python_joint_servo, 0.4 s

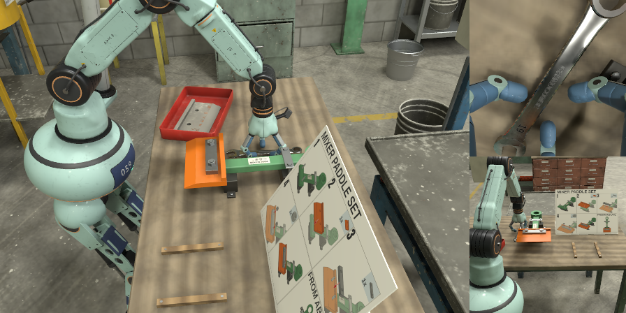R joints -10 36 99 -2 37 87, 492 94 7, 0 1 -100, 24 -97 -1, 46, tips 0 -31 132, 27 16 132, -27 16 132. Torso joints 274. Base. Camera 683 -880 783, -22 75 -62, 97 24 -4
arm.servo_j([-0.177, 0.631, 1.729, -0.028, 0.642, 1.527])
arm.gripper.move(0.046)
arm.move_thumb(0.000, -0.031, 0.132)
arm.move_index(0.027, 0.016, 0.132)
arm.move_middle(-0.027, 0.016, 0.132)
torso.move(0.274)
base.move(0.000, 0.000, 0.000)

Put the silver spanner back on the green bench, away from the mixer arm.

arm.servo_j([-0.177, 0.646, 1.729, -0.029, 0.626, 1.527])
